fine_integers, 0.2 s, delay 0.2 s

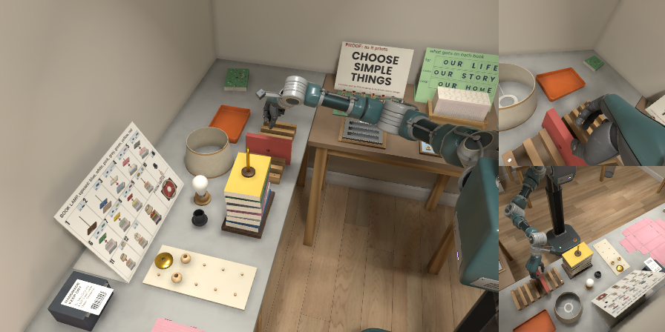R 645 -472 197, 15 9 -98, 47 -88 -1, 23, tips 15 29 124, 23 66 125, 6 67 125, -10 40 66, -21 39 59. Base. Camera 391 620 1054, 21 -69 -69, -96 -28 -1
64536,-47222,19743,-29872,-7489,-2646,2277,1528,2890,12376,2328,6648,12518,596,6686,12495,-971,4039,6568,-2144,3912,5936,0,0,0

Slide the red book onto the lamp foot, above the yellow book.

64818,-48134,18476,-31013,-3025,-1187,2632,1528,2590,12376,2328,6747,12518,596,6786,12495,-971,4039,6668,-2151,3918,5925,4,11,-1
